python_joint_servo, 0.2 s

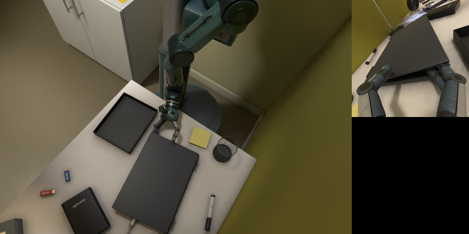R joints 60 86 134 54 -72 -77 105, 71 -413 50, 29 -92 -26, -91 -18 -38, 68, tips 0 -42 122, 10 45 123, -10 36 123. Torso joints 848. Camera 240 -726 976, -17 41 -90, 87 49 6
arm.servo_j([1.048, 1.504, 2.333, 0.948, -1.251, -1.348, 1.836])
arm.gripper.move(0.068)
arm.move_thumb(0.000, -0.042, 0.122)
arm.move_index(0.010, 0.045, 0.123)
arm.move_middle(-0.010, 0.036, 0.123)
torso.move(0.848)

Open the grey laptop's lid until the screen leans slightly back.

arm.servo_j([1.090, 1.501, 2.403, 0.828, -1.327, -1.347, 1.736])
arm.gripper.move(0.072)
arm.move_index(0.010, 0.032, 0.123)
arm.move_middle(-0.010, 0.057, 0.120)
